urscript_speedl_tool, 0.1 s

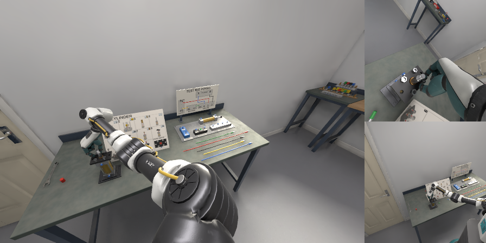R -471 528 447, 0 100 0, -74 0 -67, 7, tips 15 31 124, 17 62 125, 7 45 70, -10 41 63, -22 41 56. Base. Head -74 35. Camera 1564, 0 57 82, 100 0 0

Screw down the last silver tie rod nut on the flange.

speedl(in_tool([0.000, 0.000, 0.000, 0.00, 0.00, 0.00]), a=5)
rq_move(245)
set_thumb([-0.034, 0.025, -0.003])
set_index([0.039, -0.022, -0.002])
set_middle([0.000, 0.000, 0.000])
set_ring([0.000, 0.000, 0.000])
set_little([0.000, 0.000, 0.000])
set_base([0.000, 0.000, 0.00])
set_head([0.00, 0.00])
